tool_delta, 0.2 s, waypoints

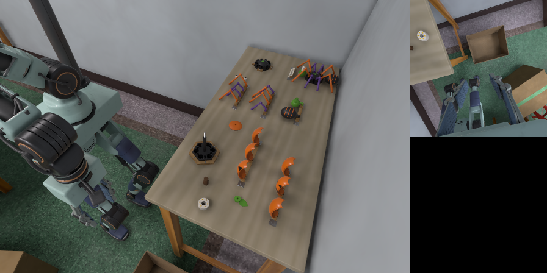R -264 589 257, -1 100 0, -43 0 -90, 62. Base. Camera 1569, 1 76 65, 100 -1 0

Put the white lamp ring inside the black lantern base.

R546457521500501500500 B500500500
